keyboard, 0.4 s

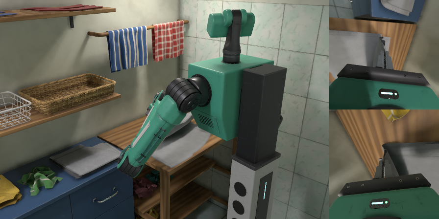R 204 774 1873, -44 80 41, 50 60 -63, 5. L -77 726 1548, -38 85 36, -55 -52 65, 2. Base. Camera 894, 0 38 92, 100 0 0

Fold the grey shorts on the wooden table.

R> d23 f14 s24 i2 j1 x1 L> d31 f23 s39 i2 j2 x1
